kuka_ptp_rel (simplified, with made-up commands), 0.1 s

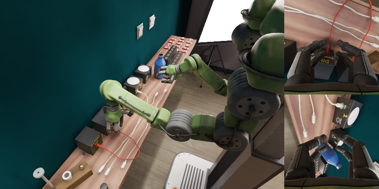R joints -16 -37 37 127 124 106 147, 445 -192 148, 67 -20 -71, 74 22 64, 25, tips 18 -21 147, 18 20 147, -18 21 147, -18 -21 147. L joints 3 -3 62 53 122 146 43, 532 221 80, 0 0 -100, -24 97 0, 24, tips 19 20 146, 18 -20 146, -18 -21 147, -18 21 147. Torso joints 739. Base. Camera 214 621 766, 30 -67 -68, -91 -42 2

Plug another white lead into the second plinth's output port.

R: GRIP(25.0)
L: PTP_REL {A1 1.03, A2 -2.61, A3 1.53, A4 2.32, A5 -1.82, A6 1.92, A7 2.96}
L: GRIP(24.2)
